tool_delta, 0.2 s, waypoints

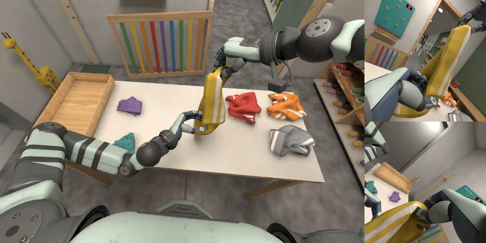R 99 294 335, -28 94 19, -77 -34 54, 0, tips 20 34 104, 19 50 107, 3 44 105, -11 39 102. L 69 459 282, 98 14 11, 11 1 -99, 32, tips 13 -17 104, 18 -61 105, 3 -62 105, -11 -62 102. Base. Head 5 58. Camera 687, 0 85 53, 100 0 0

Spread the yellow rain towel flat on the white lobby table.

R501500501500500501500t497529484i497479491m501492496r500501500 L499501500499501500499t500500500i500500500m500502500r500501500 B500501500
